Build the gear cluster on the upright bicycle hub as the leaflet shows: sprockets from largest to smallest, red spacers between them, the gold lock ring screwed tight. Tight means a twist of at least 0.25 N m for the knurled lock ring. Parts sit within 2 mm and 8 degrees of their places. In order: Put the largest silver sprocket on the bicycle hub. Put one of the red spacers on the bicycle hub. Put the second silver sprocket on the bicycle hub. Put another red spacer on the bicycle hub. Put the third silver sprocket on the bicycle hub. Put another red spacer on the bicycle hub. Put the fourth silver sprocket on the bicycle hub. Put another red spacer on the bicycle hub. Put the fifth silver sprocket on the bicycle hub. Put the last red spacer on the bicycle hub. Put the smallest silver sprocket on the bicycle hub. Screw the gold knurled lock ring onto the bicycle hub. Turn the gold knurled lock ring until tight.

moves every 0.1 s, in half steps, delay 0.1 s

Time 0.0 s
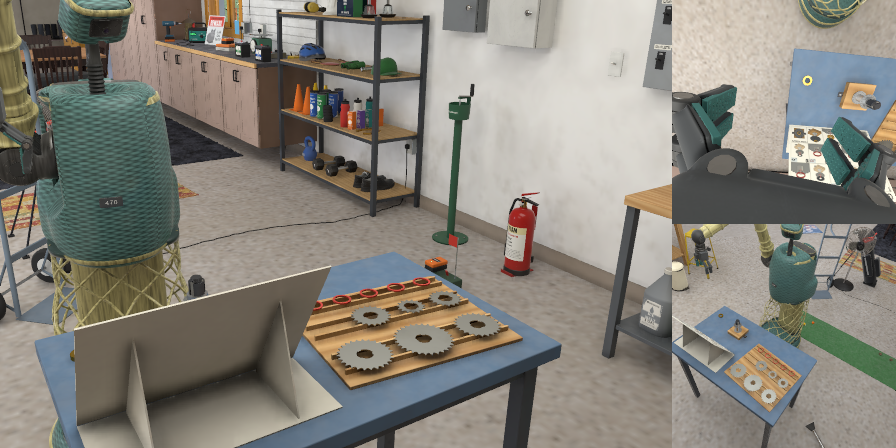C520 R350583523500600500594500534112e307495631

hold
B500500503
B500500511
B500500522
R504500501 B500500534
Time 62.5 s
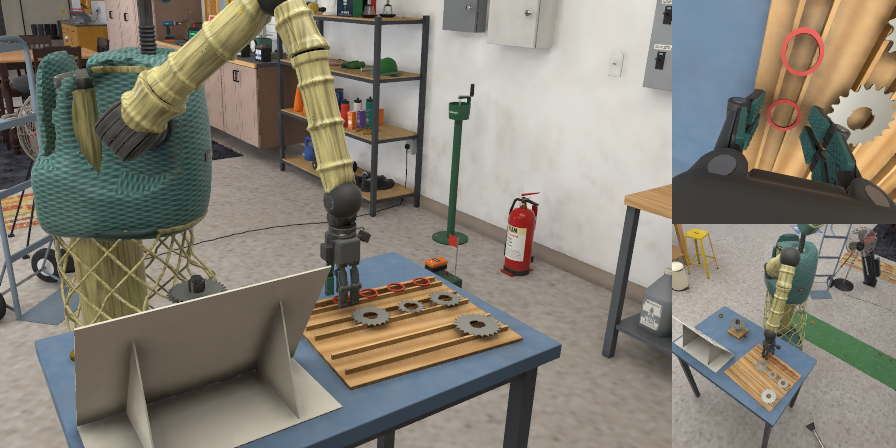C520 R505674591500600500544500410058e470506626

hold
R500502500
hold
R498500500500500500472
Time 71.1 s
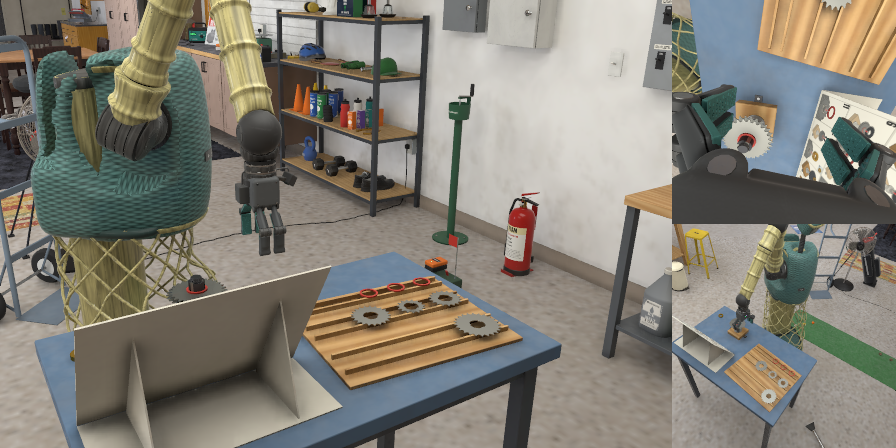C520 R468630559499600500540500408112e430475622

R625520503500506498500e574544506
R623524506500504498500e574548506
R623528506500506498500
R623530504500506498500
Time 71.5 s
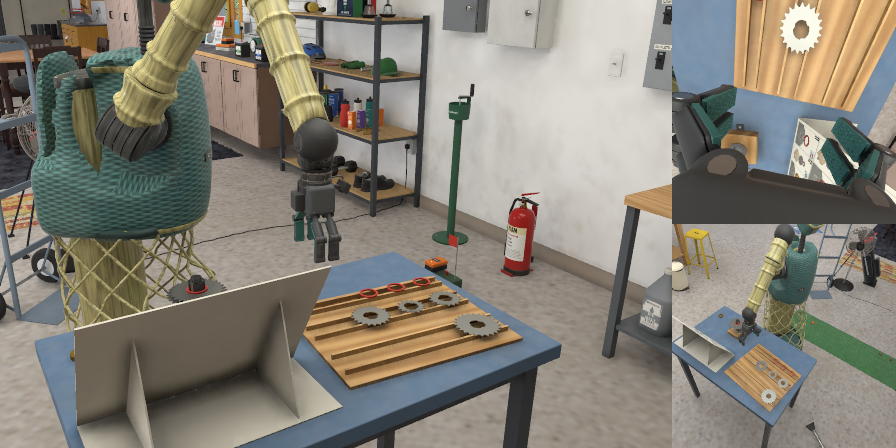C520 R495634559499600500536500407112e447485625

R623532504500506498500
R621536504500506498500
R619540504499504496500
R618542502499504496500
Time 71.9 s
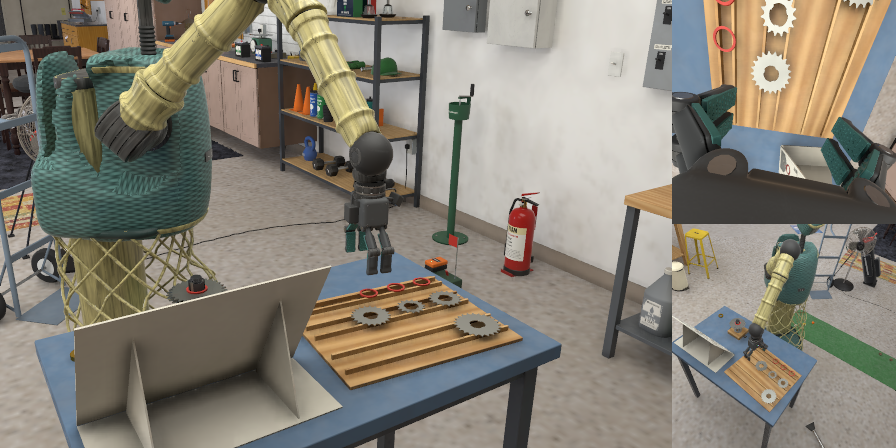C520 R522642560499600500532500405112e464499628

R616542503500506498500
R617546505500506498500
R617550505500504498500
R615554503500504498500
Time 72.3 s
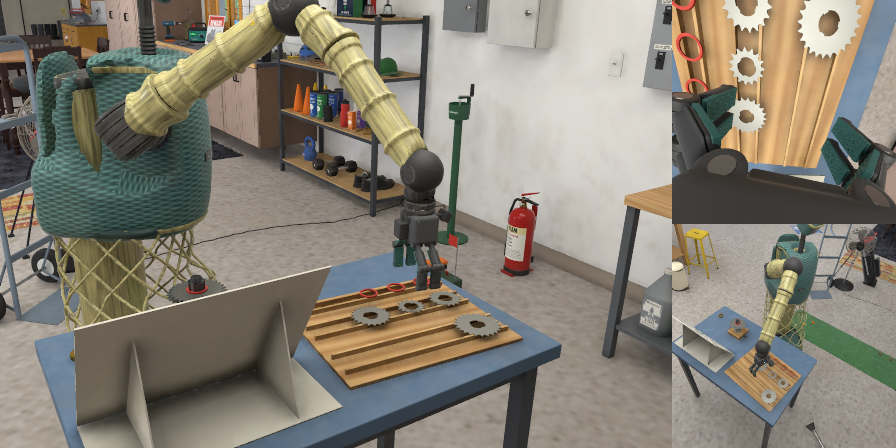C520 R547651561499600500528500404112e478517628

R610558502
R602562501499502496500
R590564502
R567560502
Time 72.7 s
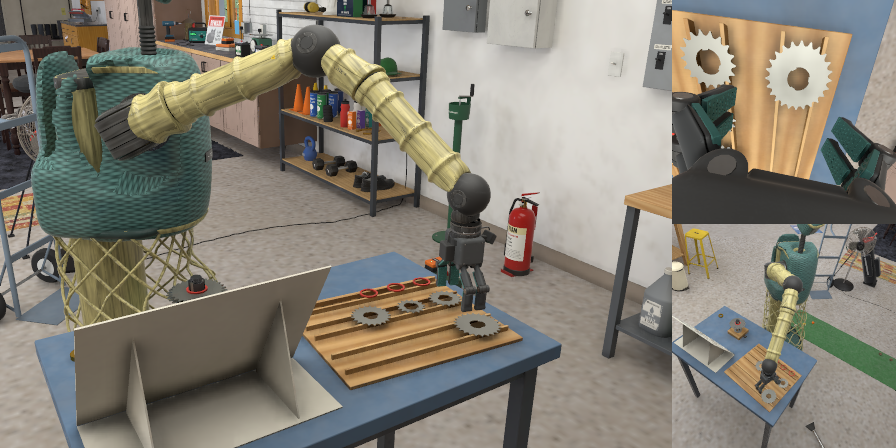C520 R571664561499600500526500404112e490539626

R543550502
R522534500
R508520499
R500510498
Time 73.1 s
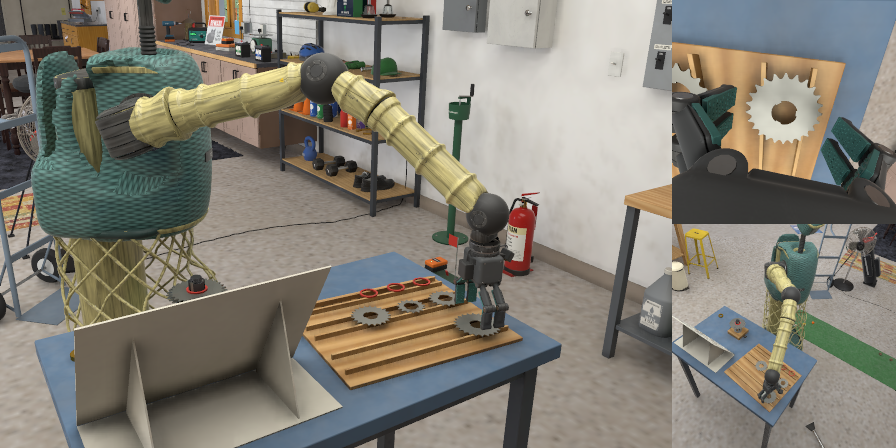C520 R579673562500600500526500404112e495554623

R500504500
R500502500
hold
hold
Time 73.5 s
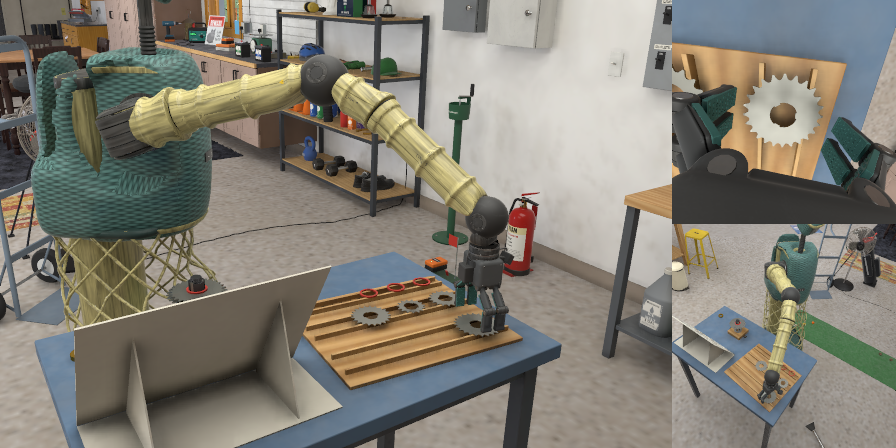C520 R579674562500600500526500404112e495555622

hold
R500506502
R498514502500502502500
R498516502
R500514500
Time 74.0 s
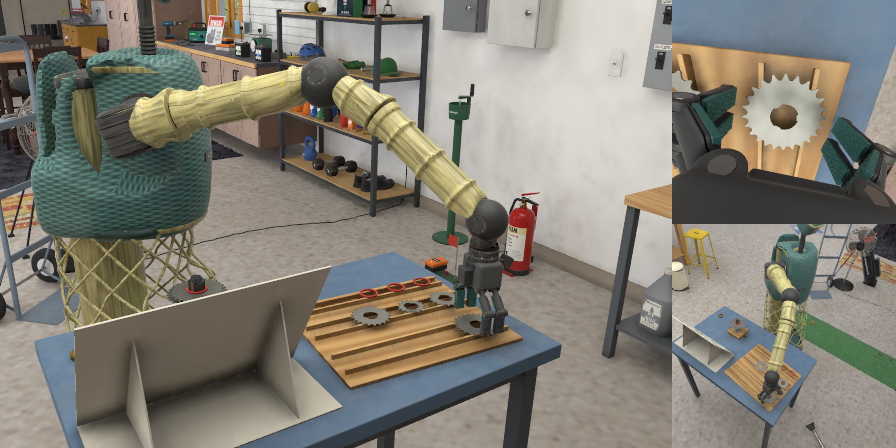C520 R579676562500600500526500403112e495556622

R500508500
R500504500
hold
hold
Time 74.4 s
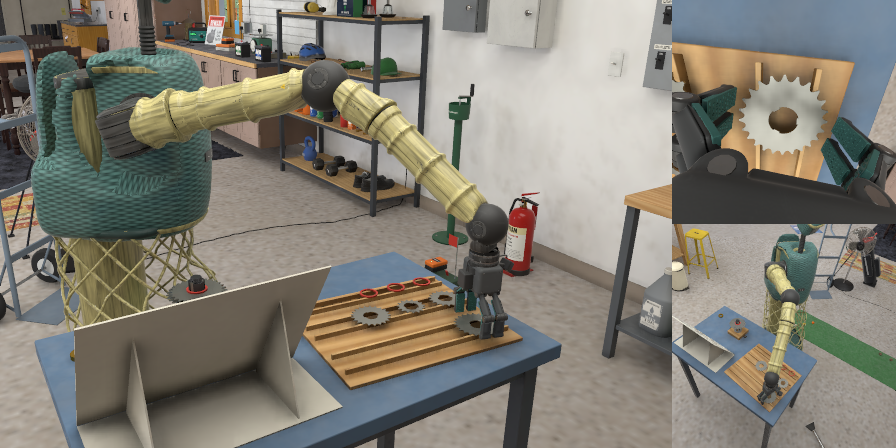C520 R579678561500600500525500403112e496558622

R498500502500500500475
hold
R500498502
hold
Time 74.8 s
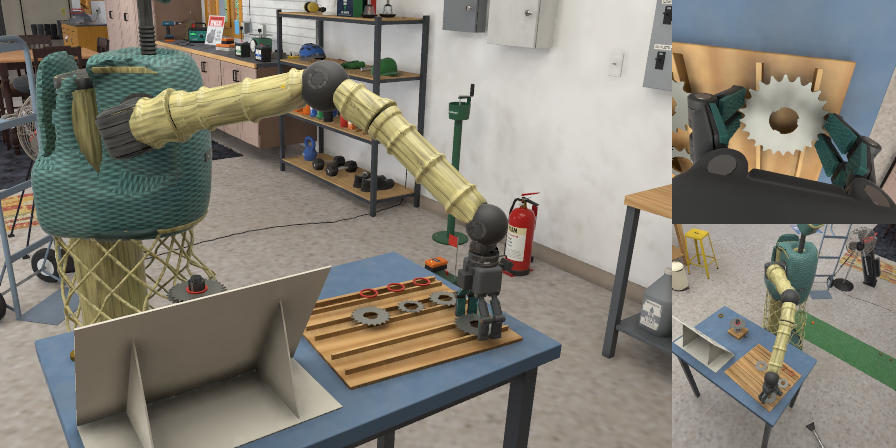C520 R579678562500600500525500403097e496558622

hold
hold
R496476501
R490452500
R471430499500496500500
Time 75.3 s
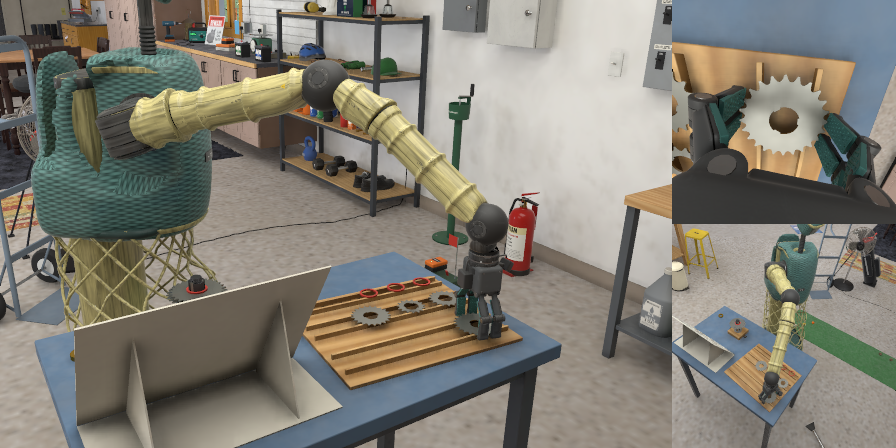C520 R579677562499600500525500403097e496557622

R447420500500492500500
R420422499500486500500
R400430498500480502500
R388440499500476502500
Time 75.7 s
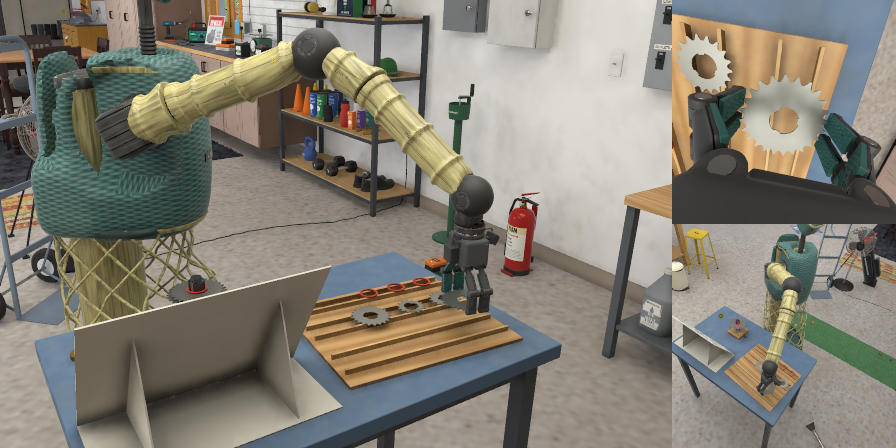C520 R568661561501600500532499405097e489537625

R382448498500474502500
R379456496500472502500
R377462496501470504500
R375468497501468504500
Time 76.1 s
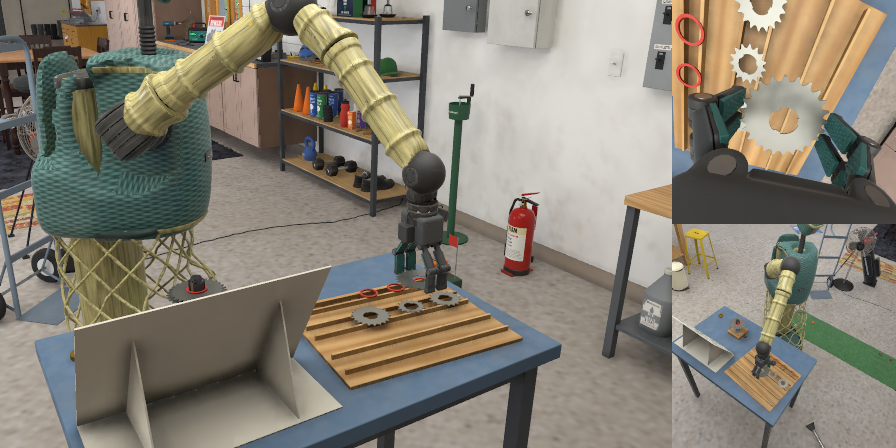C520 R543649561501600499550499413097e475514624

R375472497500468502500e421424468
R373476497500468502500e418430462
R373478497500468502500
R373482497500466502500
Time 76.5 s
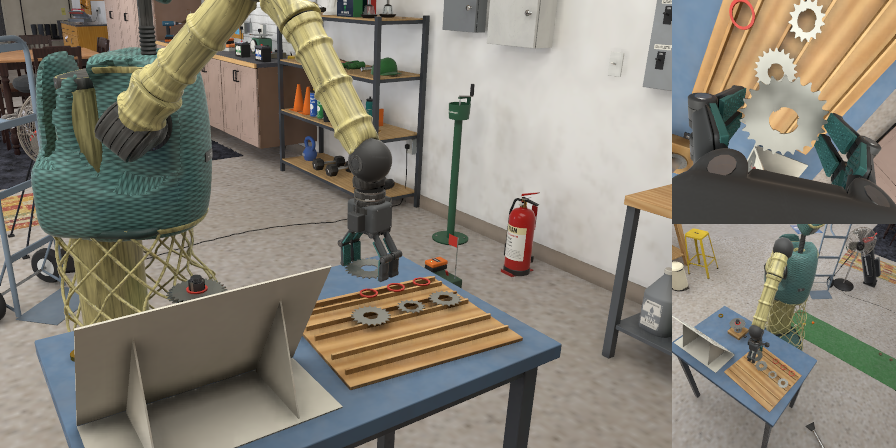C520 R516643560501600500570499428097e458496618

R373484497501468504500
R373488497501468504500
R373490497500470502500
R371492496500472502500
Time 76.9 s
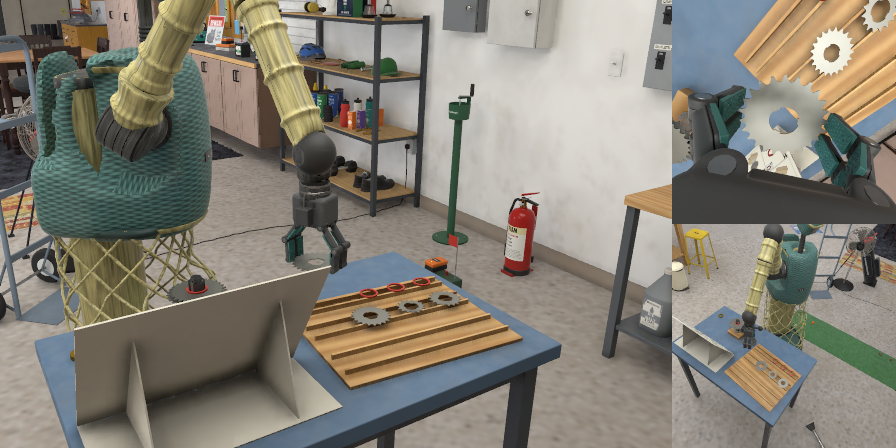C520 R488640559501600500585499448097e439484610

R369494496500472502500e413468467
R371498498498474502500e413472467
R373502497498478502500e418478475
R375508497500484502500
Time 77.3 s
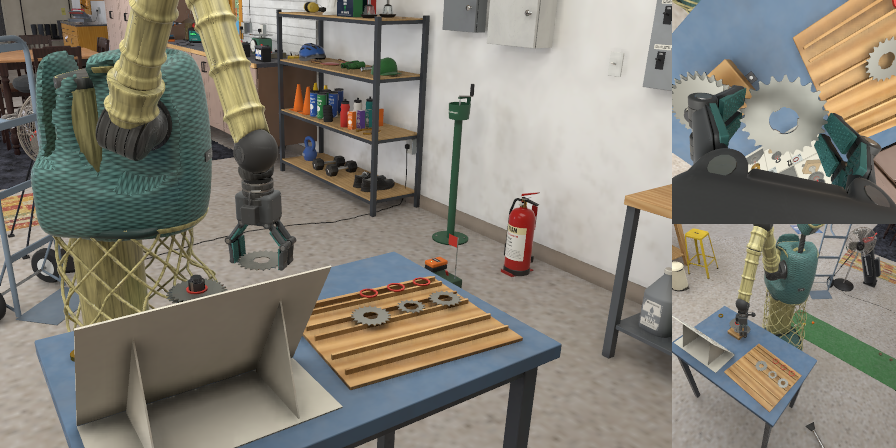C520 R460639559501600500595499467097e418476602

R382514498500488502500
R400520498
R426522497
R455520498
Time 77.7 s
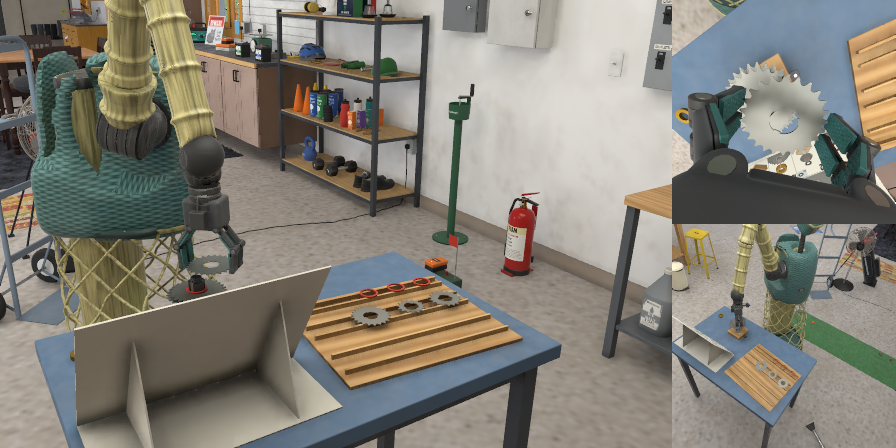C520 R435641558502600500597499476097e402474596

R478516500
R492510501
R496506501
hold
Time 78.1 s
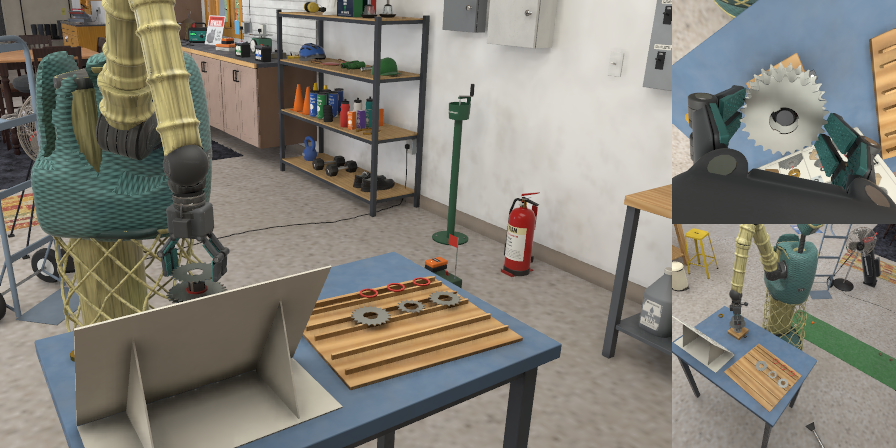C520 R429645558500600500597500476097e402475593

hold
hold
hold
R502502502
R504506499
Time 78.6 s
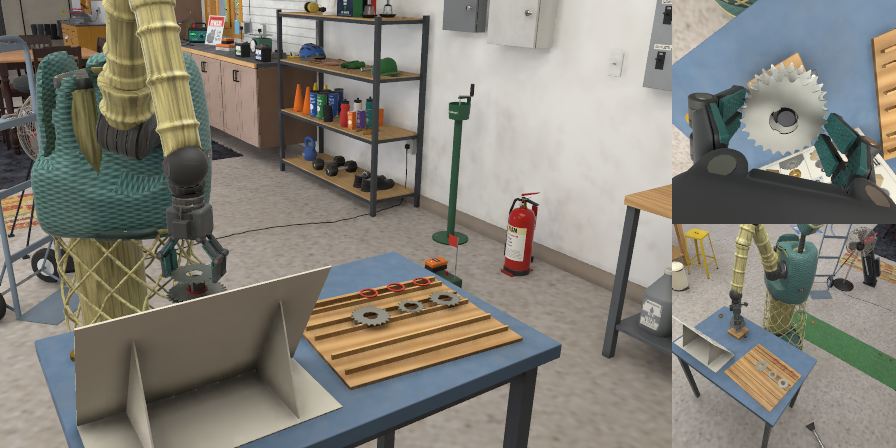C520 R428646558500600500597500476097e402476593

R504508499500498502500
R502508500
R500508502
R502510502
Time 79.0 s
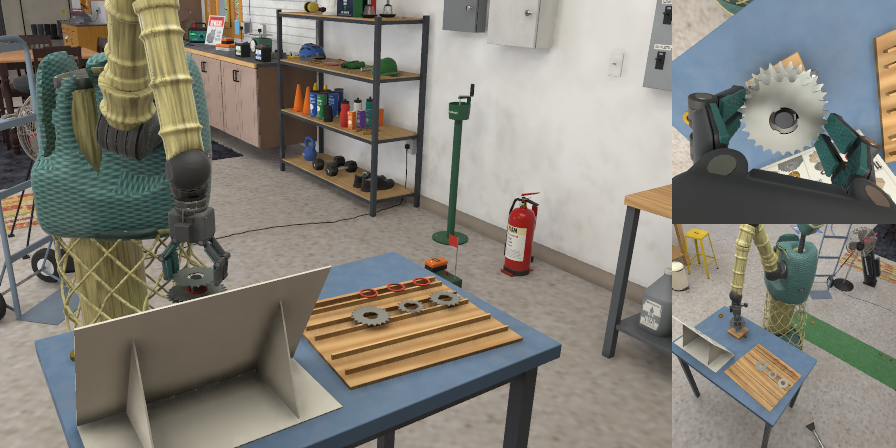C520 R429647557499600500597501477097e404477592

R502508502
R500504502
R497502505
R494502503
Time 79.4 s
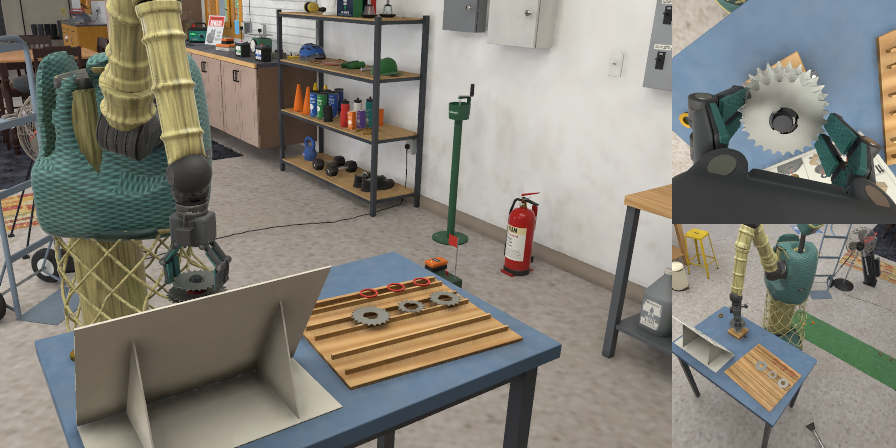C520 R429649557499600500597501477097e406478590

hold
R498502498
R497502496
R501500496
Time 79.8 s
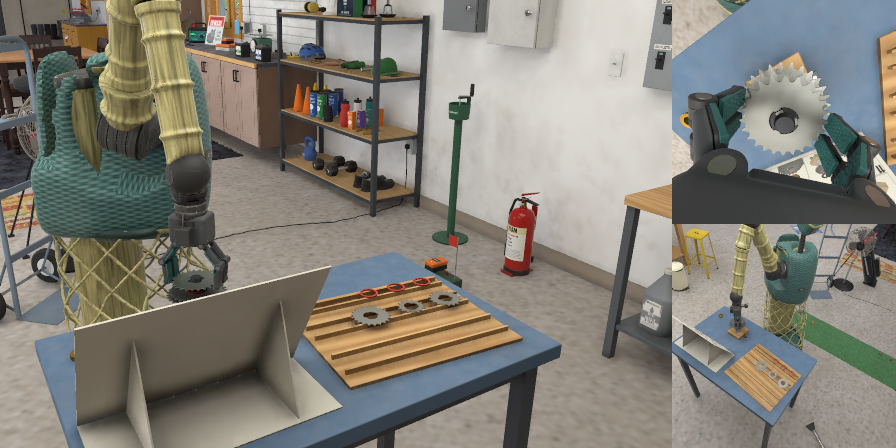C520 R429649558500600500597500477097e406478590

hold
R504500501
hold
R500502502
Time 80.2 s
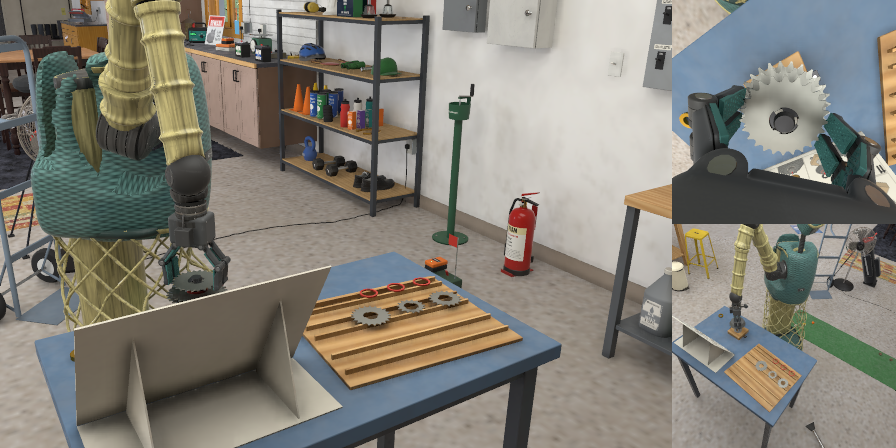C520 R429650557499600500597501477097e406478590

R498504500
R498508500
R500508500
R500508502
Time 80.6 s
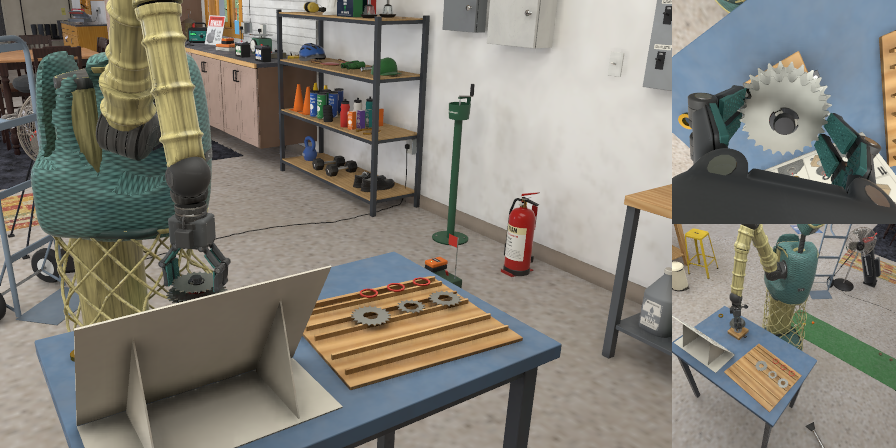C520 R429651557499600500597501477097e406479589

R500506502
R500506500
R500508500
R500508502
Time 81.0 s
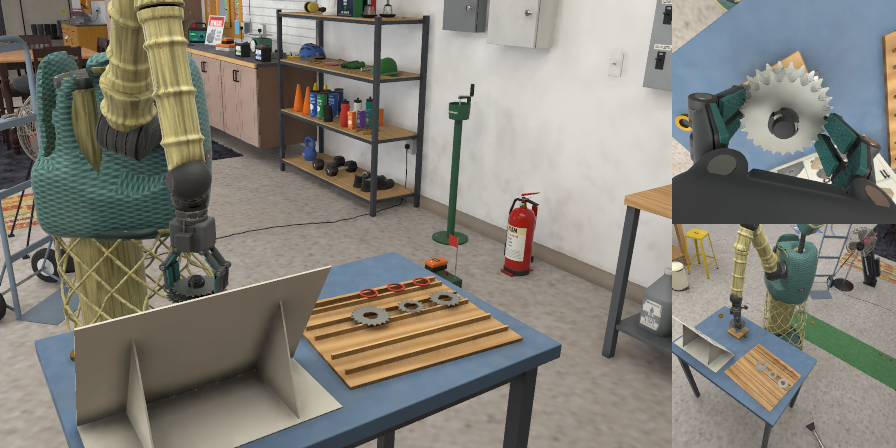C520 R429653557499600500597501477097e408480587

R500504502
hold
R500500500
hold
hold
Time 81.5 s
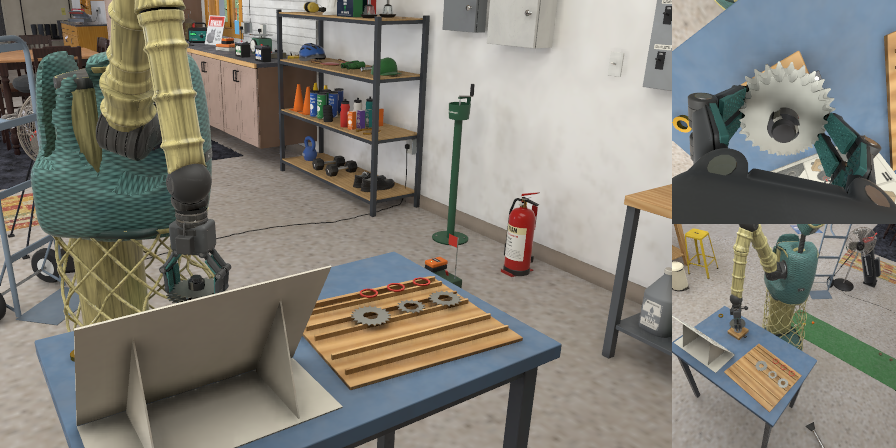C520 R429654557500600500597500477097e408481586

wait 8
R500500500500500500514
hold
hold
hold
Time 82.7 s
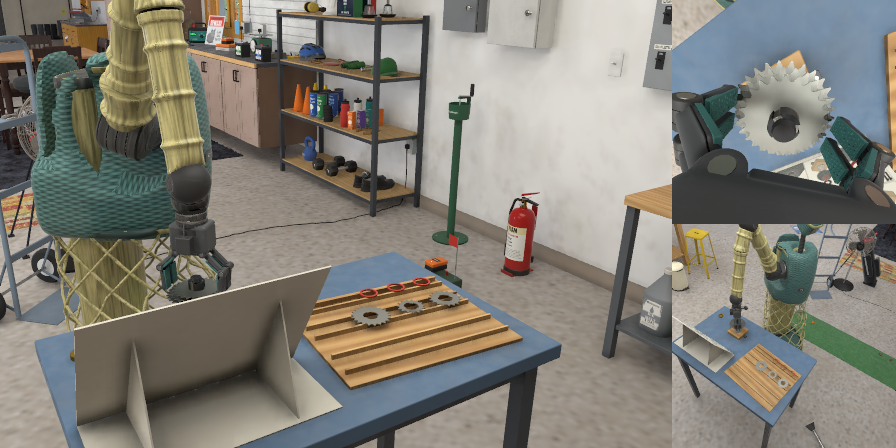C520 R429654557500600500597500477112e408481586

hold
R498498502
R498494502
R500476502
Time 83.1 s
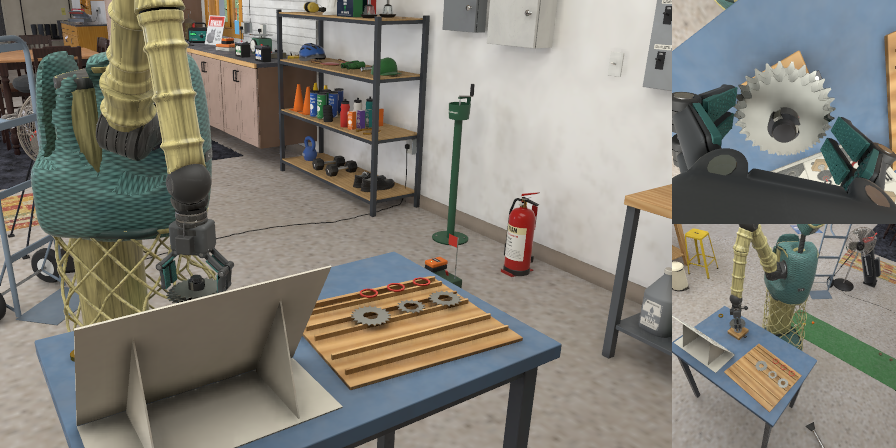C520 R429654557500600500597500477111e408481586

R507458503498502500500
R525448516498504500500
R552450527500506500500
R582470538500516500500
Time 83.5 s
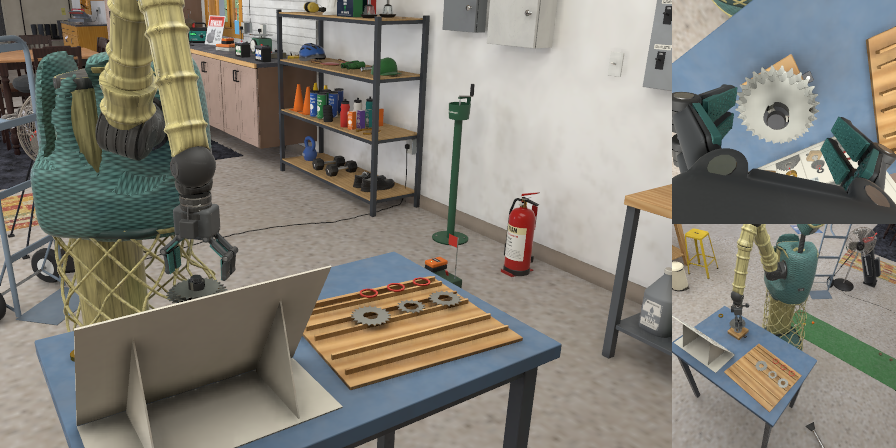C520 R433645559500600499597500475111e406476595

R602494546502524500500
R611510550502528500500
R611516548500532498460
R607520551500536498460e583526541
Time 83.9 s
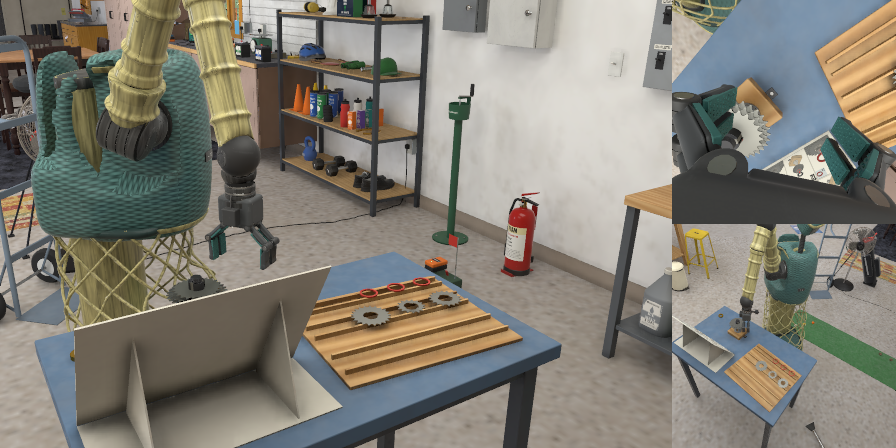C520 R455644569499600499590501457111e421476608

R607524551502538498460e581530540
R607528549502538498500
R606530547502538498500
R606534547499538496460
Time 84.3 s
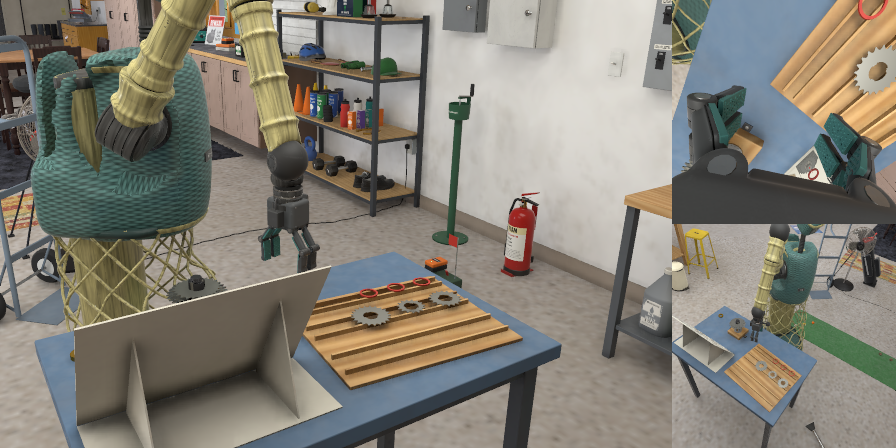C520 R478649580499600499574501433085e441483620

R605536548499536496500
R603538548502532498500
R602542546502530498500
R598546543500526498500
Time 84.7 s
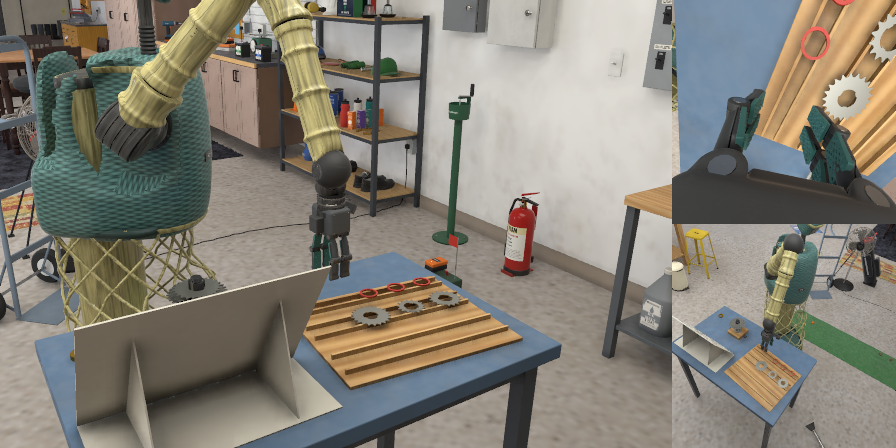C520 R501658591499600500554500416058e459494634

R587548539500518498500
R567544530500510498500
R546538520
R526528509
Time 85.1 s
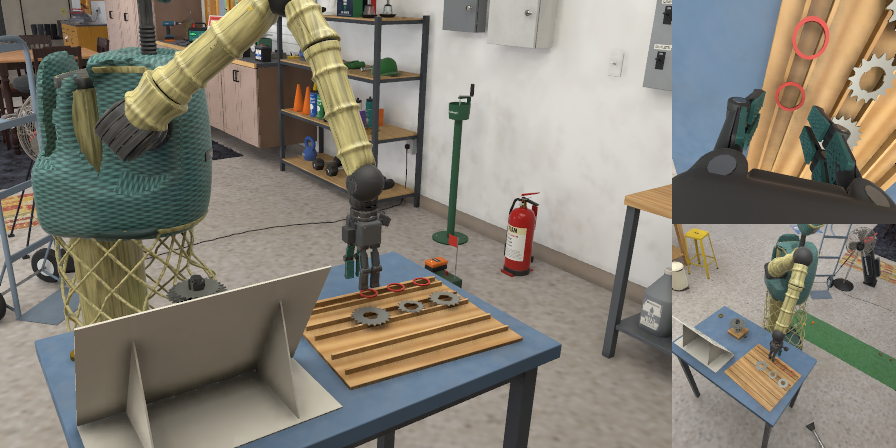C520 R518668599499600499544500410058e473507645

R513518504
R504510501
R500504500
hold
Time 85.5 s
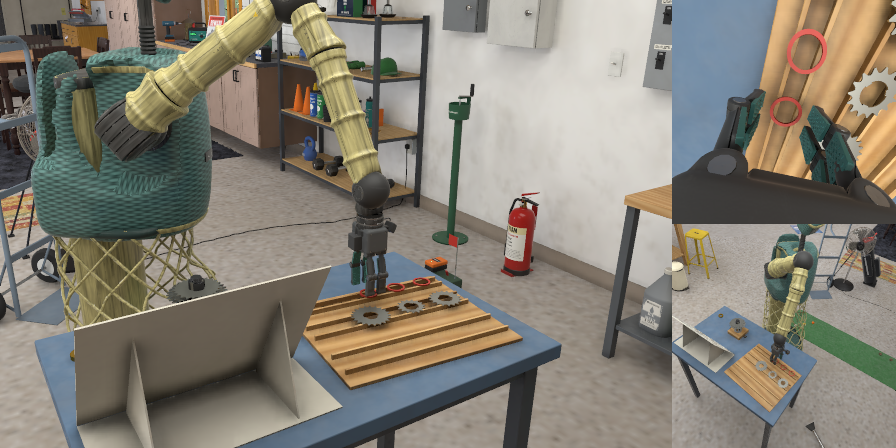C520 R521671600499600499544500410058e476511645

hold
hold
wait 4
R500506498
R502512498502500498500
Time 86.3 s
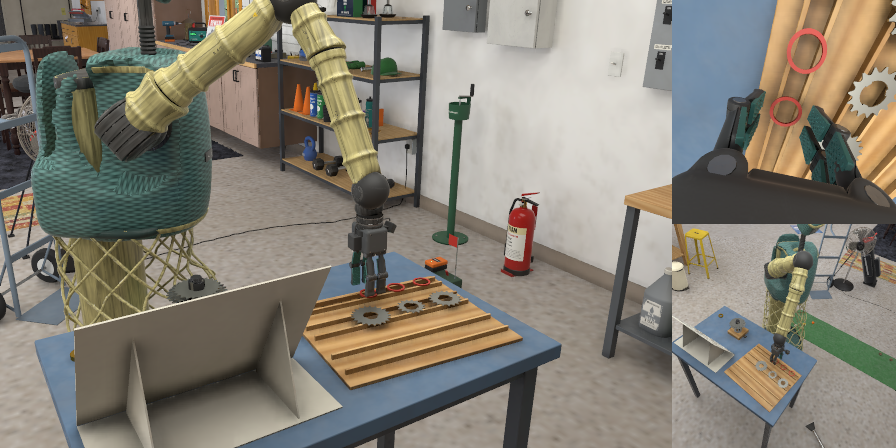C520 R521672600500600499544500410058e476511644

R502512500
R502508498
R500506500
R500504502
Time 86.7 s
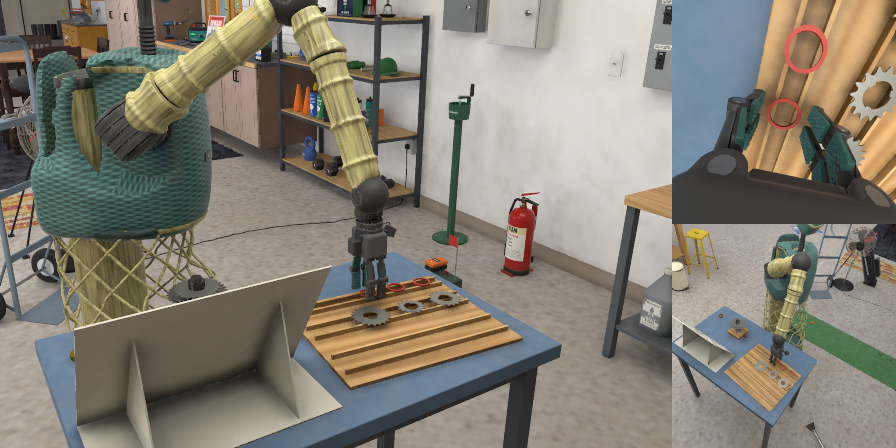C520 R521674599501600500544500410058e477512642

hold
hold
hold
R500500502500498500472
hold
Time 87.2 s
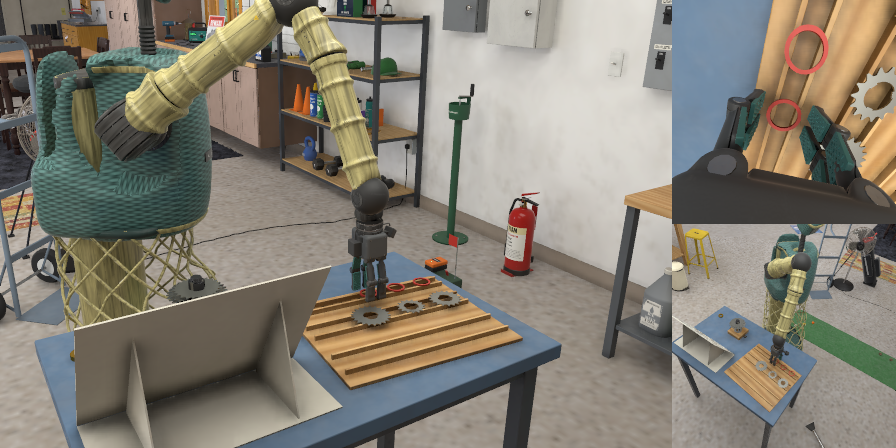C520 R521674599501600500544500410058e477513641

hold
hold
hold
hold
R496478499
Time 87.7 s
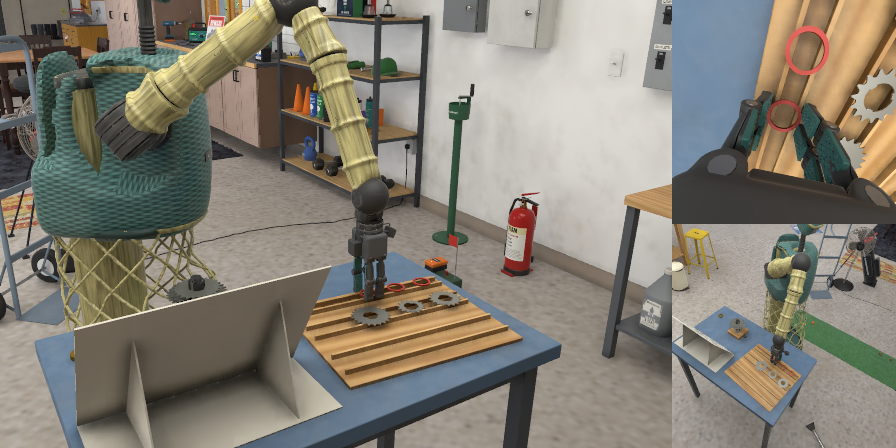C520 R521675599501600500545500410040e477513641

R491456498e477468506
R474436491e462452505
R454430480e451444501
R433428470e441438491
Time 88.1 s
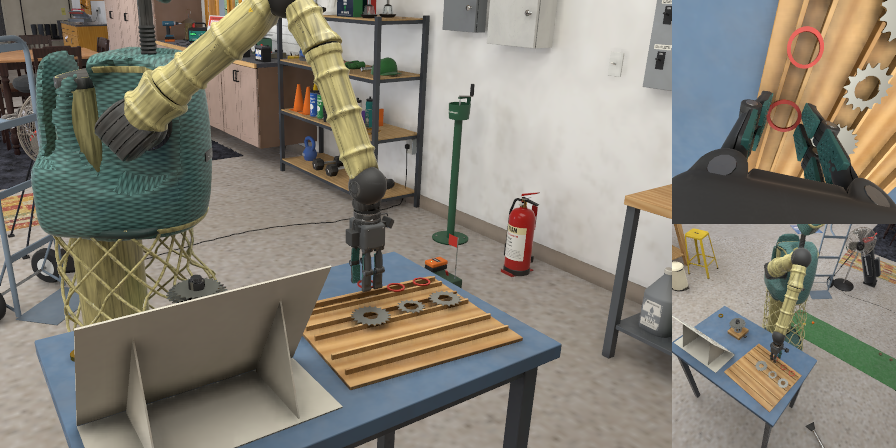C520 R519666598501600500545500411040e472506642

R415434461e436436483
R404442457e434440476
R398450456e434446472
R396456454e434450472
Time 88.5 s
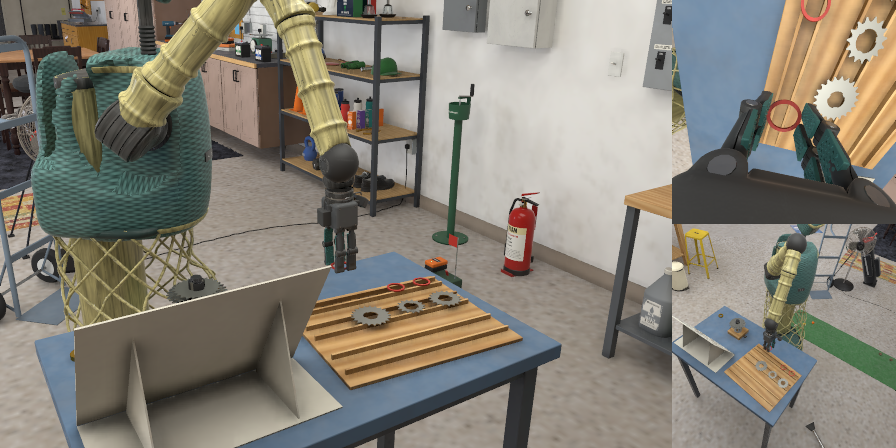C520 R501652590502600500545499411040e458492638

R394462453e435456469
R394466453e437460467
R393470451e437466467
R391476451e437470467
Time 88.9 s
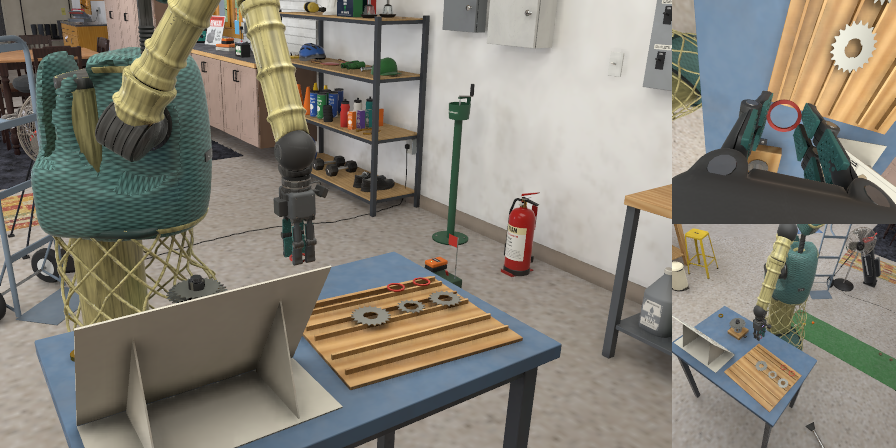C520 R478643580502600500545500411040e442481629

R389480452499502504500e439474467
R389484450
R391488451498500502500
R394496453
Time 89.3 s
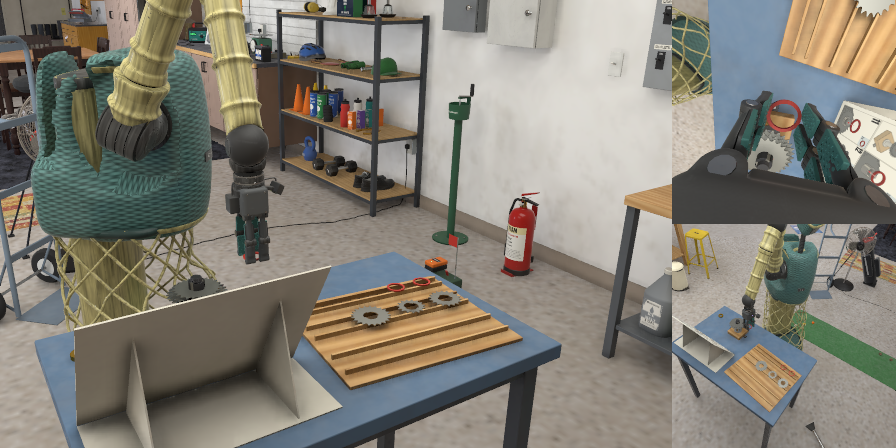C520 R454638569501600500544500410040e426475620

R400504456
R420514462
R440520473
R466520484
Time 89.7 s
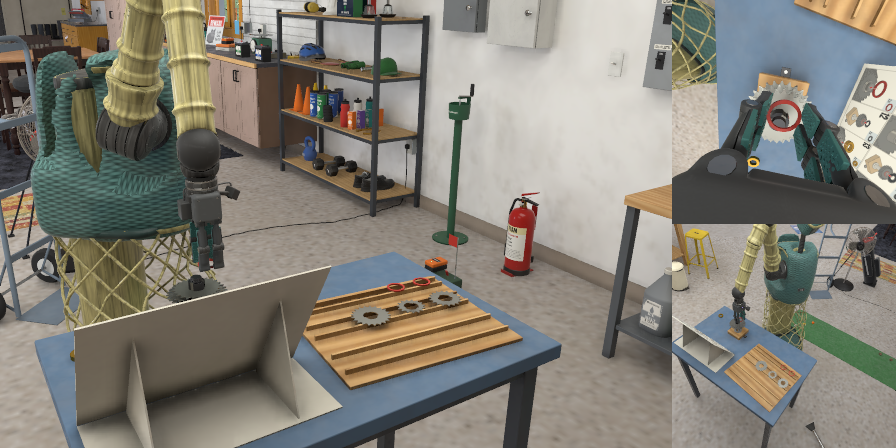C520 R433639560501600501544500410040e414473609

R485516495
R494510499
R500504498
R500502500
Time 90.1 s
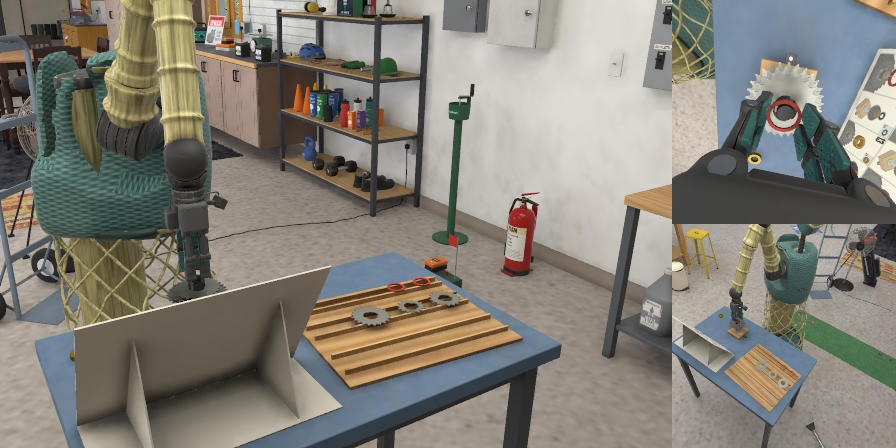C520 R428642558500600500544500410040e413474604

hold
hold
hold
R500502500
R502506500
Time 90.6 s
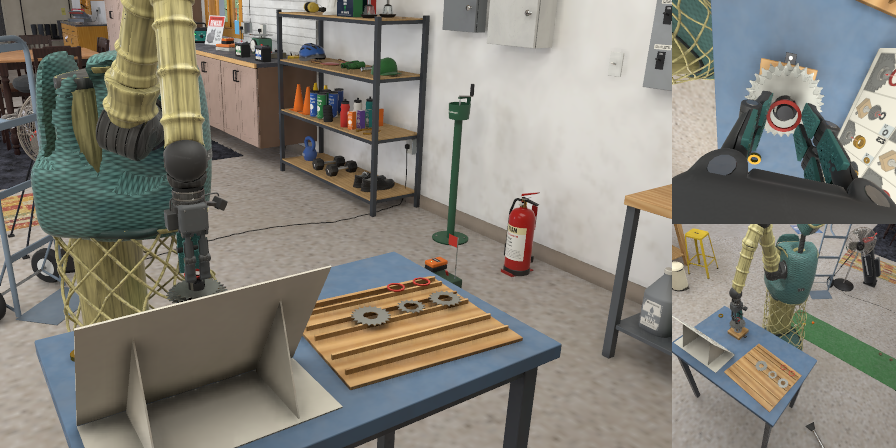C520 R428643558500600500544500410040e413474604

R502508502
R500508502
R500508500500498500500
R502510498
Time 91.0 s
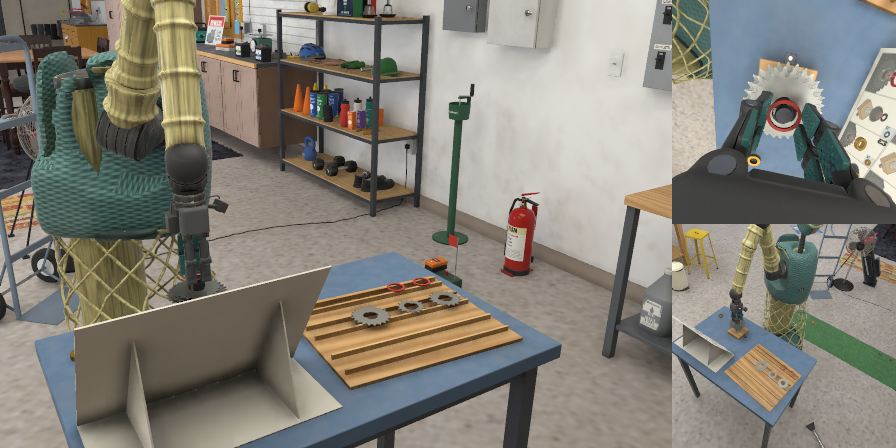C520 R429644557500600500544500410040e414475602

R502508500
R503506504
R501502506
R499502506
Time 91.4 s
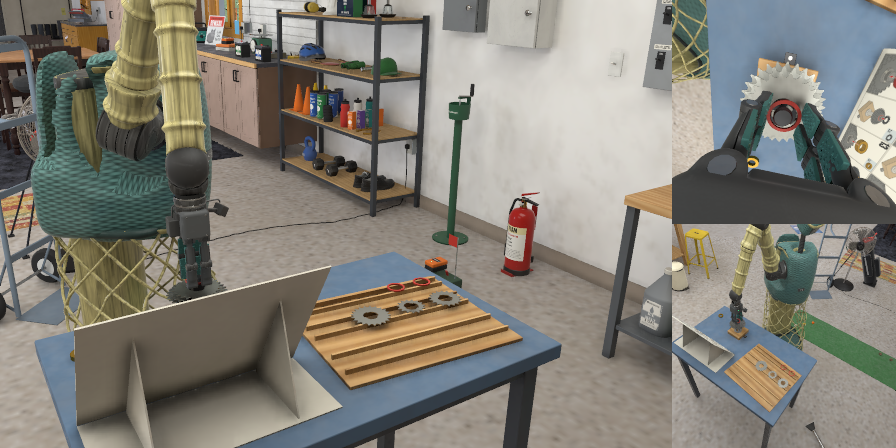C520 R429646557500600500545500411040e415476600

R496502503
R496502501
R496500501
R496500499
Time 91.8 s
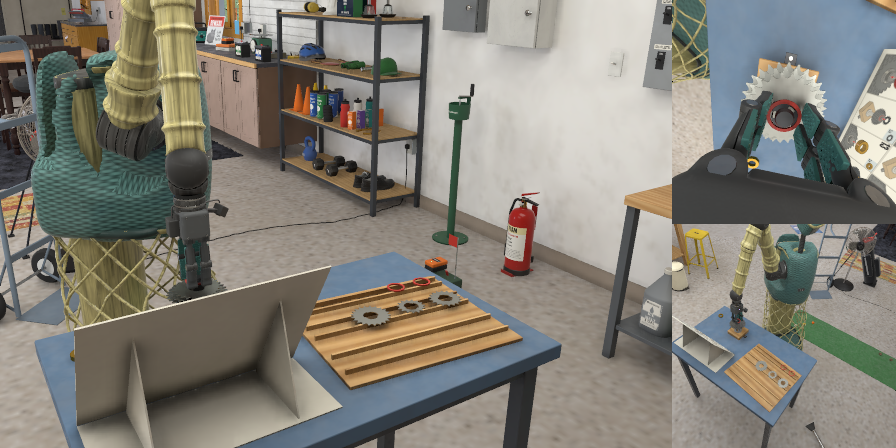C520 R429646558500600500545499411040e415476600

R498500498
R500500498
R502502498
R500504500
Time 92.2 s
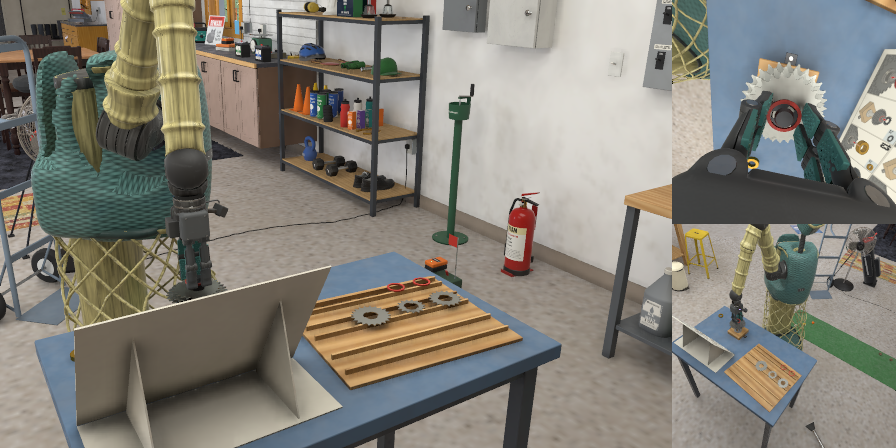C520 R429647557500600500545500411040e414477599

R498506502
R498506500
R500508500
R500508500
